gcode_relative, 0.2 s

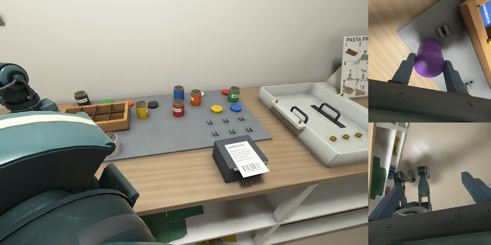R 391 -279 400, 0 0 -100, 0 -100 0, 110. L 62 606 82, 0 -1 -100, 98 19 0, 51. Base. Head 45 39. Camera 90 61 449, 55 55 -63, 70 -71 0

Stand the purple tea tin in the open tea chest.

T2 G91 G1 X13.5 Y6.4 Z37.2 A0.0 B0.0 C0.0 S39.6
